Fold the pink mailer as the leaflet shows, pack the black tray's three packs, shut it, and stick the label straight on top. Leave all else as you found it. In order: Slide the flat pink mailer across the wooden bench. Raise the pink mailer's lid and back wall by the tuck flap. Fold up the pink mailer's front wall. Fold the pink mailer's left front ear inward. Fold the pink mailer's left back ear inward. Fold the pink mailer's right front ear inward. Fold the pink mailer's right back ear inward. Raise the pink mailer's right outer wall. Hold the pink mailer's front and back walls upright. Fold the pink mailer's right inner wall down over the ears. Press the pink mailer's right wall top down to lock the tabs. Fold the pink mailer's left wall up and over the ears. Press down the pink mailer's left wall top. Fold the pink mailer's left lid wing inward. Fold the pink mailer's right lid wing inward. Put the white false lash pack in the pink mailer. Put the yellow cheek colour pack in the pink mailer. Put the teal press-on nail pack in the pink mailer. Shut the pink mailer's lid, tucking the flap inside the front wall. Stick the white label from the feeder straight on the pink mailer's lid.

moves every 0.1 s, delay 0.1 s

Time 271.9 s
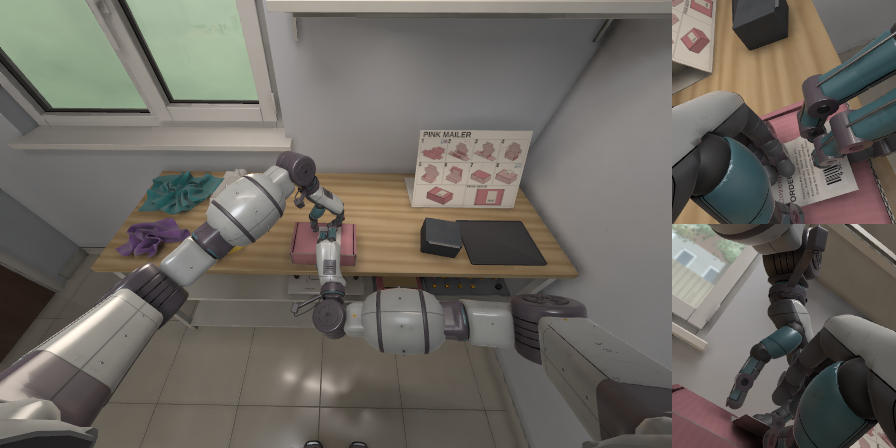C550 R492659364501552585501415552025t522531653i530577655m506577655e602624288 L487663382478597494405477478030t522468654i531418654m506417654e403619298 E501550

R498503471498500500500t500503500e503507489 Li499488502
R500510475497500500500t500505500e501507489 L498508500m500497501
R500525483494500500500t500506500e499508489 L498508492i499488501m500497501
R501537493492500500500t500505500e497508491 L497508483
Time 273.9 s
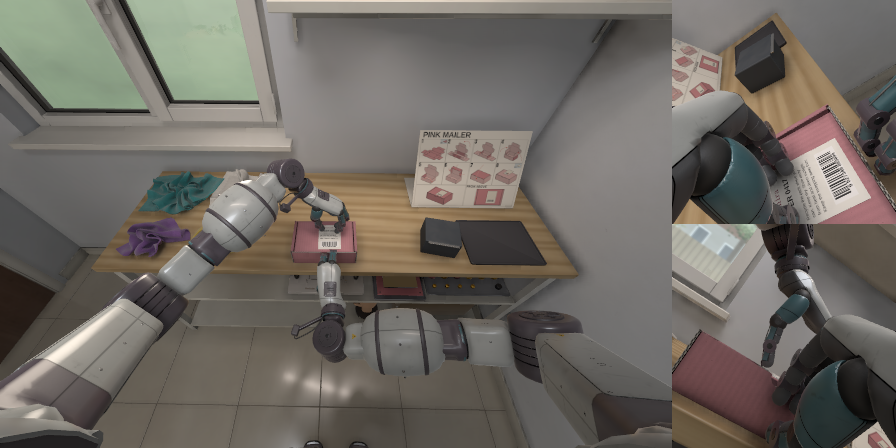C550 R492676354501562578501422562018t522538653i530577655m506578655e601629282 L491665383501600501400501494031t517467653i529416655m506416654e403623294 E501550

L499509477t506501500
L499509476t508502501
L499509476i501500500
L499508478t508503501m500499500
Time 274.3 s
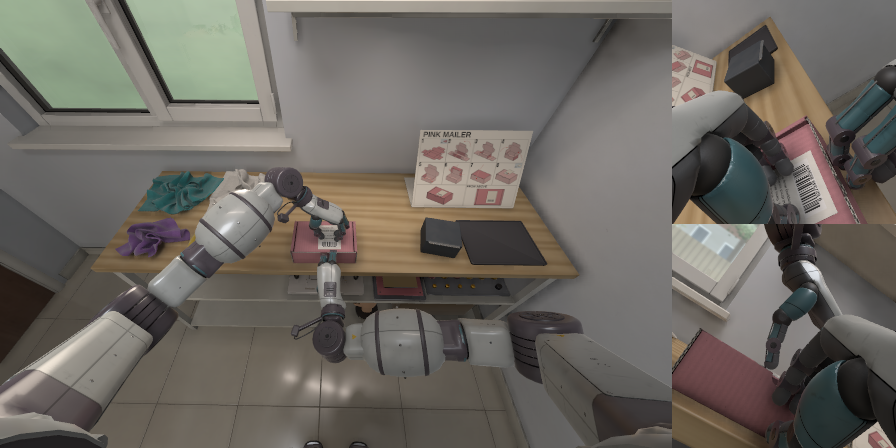C550 R492676354501562578501422562018t522538653i530577655m506578655e601629282 L491665374501600501400501494030t519467652i529416655m506416654e399625288 E501550

L499508485t507503501
hold
Lt506504502
Li499500500m501499501
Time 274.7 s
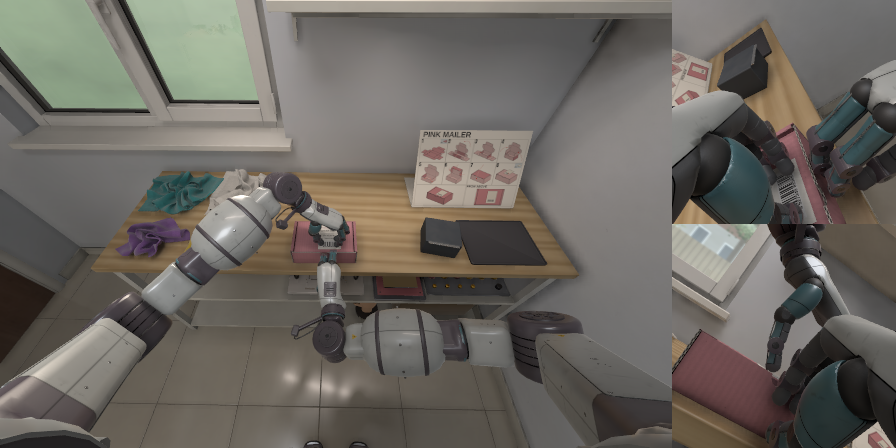C550 R492676354501562578501422562018t522538653i530577655m506578655e601629282 L491665370501600501400501494031t522467653i530416655m506416654e396627285 E501550

R500499498t500499500i500502500m500501500 L499504498t505506502i499497500m501497501
R500495487t500495500i500505500m500505500 L497487499t504511501i500494500m500494500
R501490477t500492500i500508500m500508500e507500494 L492469500t503515500i500491500m500489500
R507484478t500490500i500510500m500510500 L477463502500497500500t498512499i500490500m499489500
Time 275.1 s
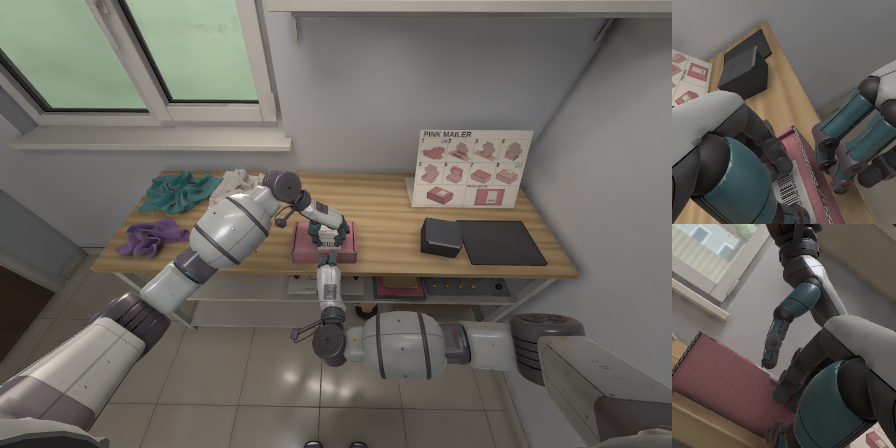C550 R492675349501563578501422563024t522536653i530580655m506580655e601630280 L491661369501600500400501494043t526475654i530412655m506411655e396626284 E501550

R512481485499500500500t500489500i500511500m500511500 L463474501499496501500t496508499i500489500m500490500
R516482490t500489500i500511500m500511500 L453485501499495502500t496507500i500489500m500491500
R516481494499500500500t500489500i500511500m500511500 L451488502499495502500t497509500i500489500m500490500
R517481496t500489500i500511500m500511500e519488499 L451489502499495503500t498510500i500490500m500490500
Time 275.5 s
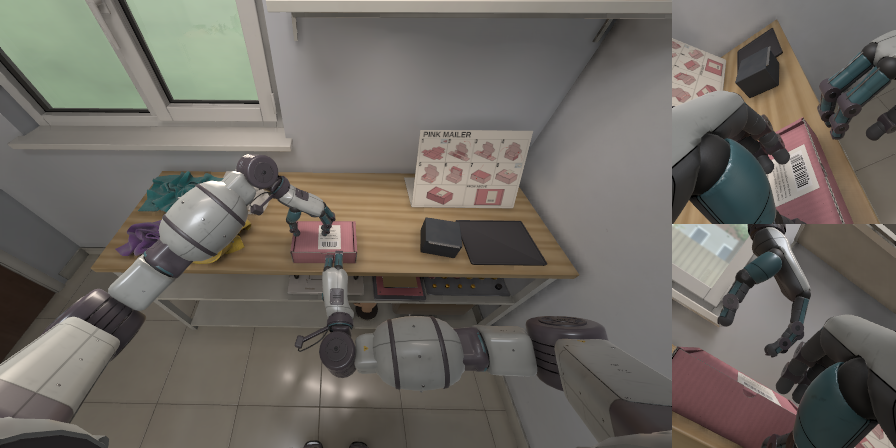C550 R498667344501563577501423563051t522522653i530594655m506594655e608627279 L475651370499600500401499488068t523486654i530398655m506398655e386621284 E501550

R517481496499500500500t500489500i500511500m500511500e518487500 L451490502499495503500
R518481495t500490500i500509500m500509500e519487498 L451490502499496503500
R518481495e518488497 L451489502499496502500
R517481495499500500500e518488496 L451489502499495502500
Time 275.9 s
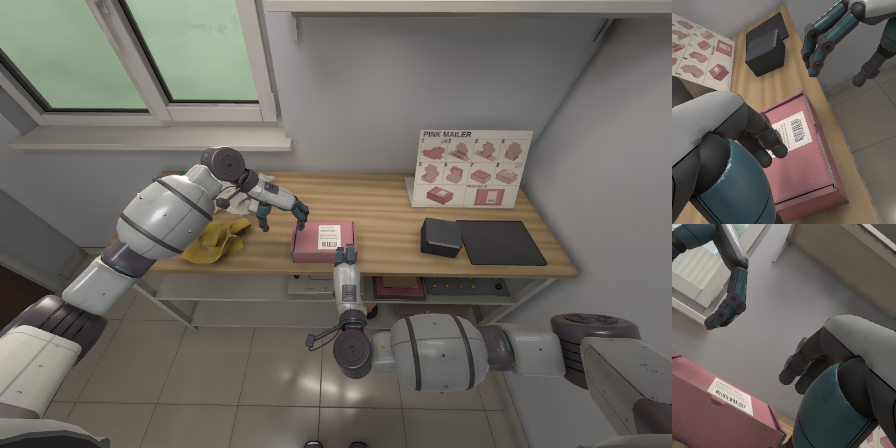C550 R505658342500564577501423564077t521509653i530607655m506607655e616622278 L454646370496600499402496482084t521495653i530390655m506390655e374615278 E501550

R516483496e516488496 L454490502500495503500
R510489497 L471494501
hold
L500502500
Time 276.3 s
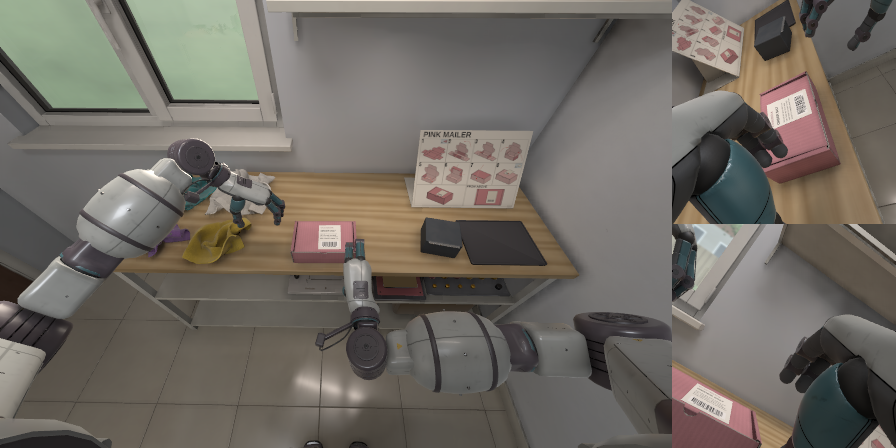C550 R510652341500565576501424565080t521508653i530608655m506608655e623617277 L439642371494600499403494477085t521495653i530390655m506390655e365609273 E501550

hold
R500500501
hold
L500501499
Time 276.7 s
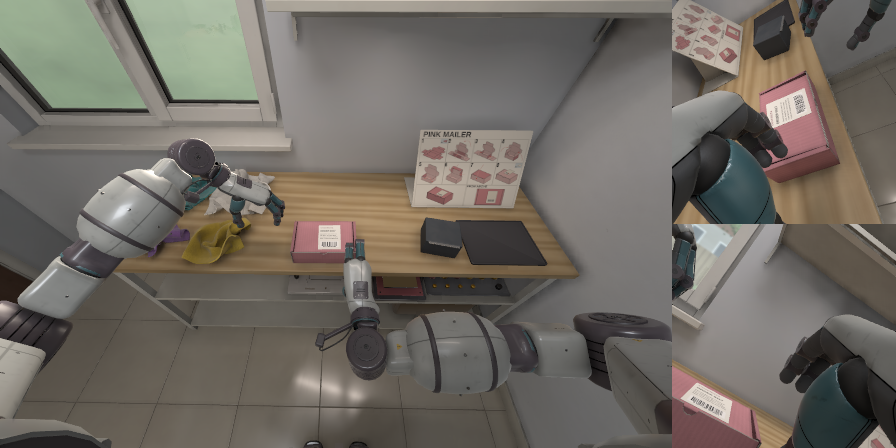C550 R510652341501565576501424565080t521508653i530608655m506608655e623617276 L439642371493600498403493477085t521495653i530390655m506390655e365609273 E501550

hold
L501502500
hold
L500501500
hold
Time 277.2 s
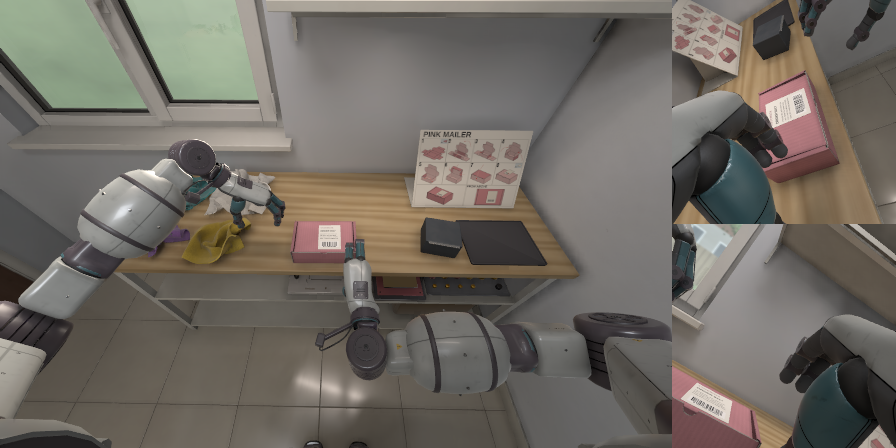C550 R510652341501565576501424565080t521508653i530608655m506608655e623617277 L439643370493600498403493477085t521495653i530390655m506390655e365609273 E501550

hold
hold
hold
hold
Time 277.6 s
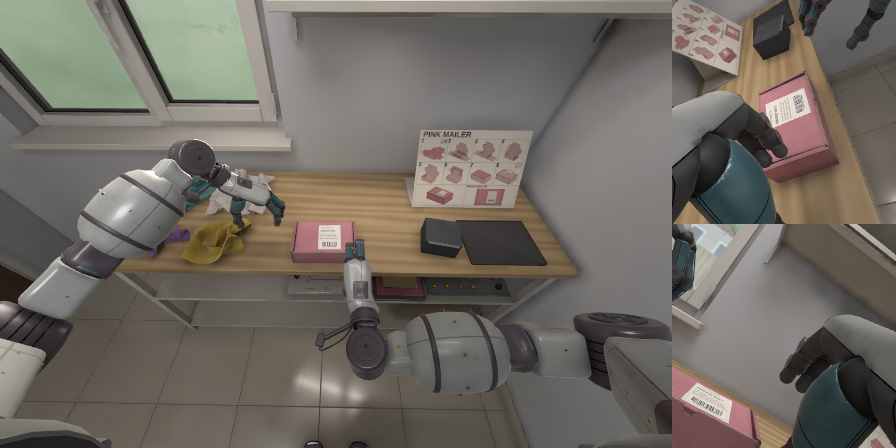C550 R510652341501565576501424565080t521508653i530608655m506608655e623617277 L439642371493600498403493477085t521495653i530390655m506390655e365609273 E501550

hold
hold
hold
hold
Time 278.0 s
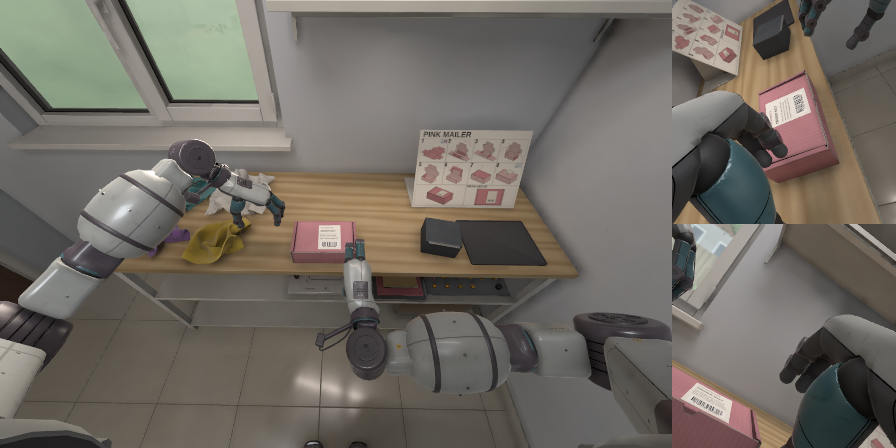C550 R510652341501565576501424565080t521508653i530608655m506608655e623617277 L439642371493600498403493477085t521495653i530390655m506390655e365609273 E501550

done
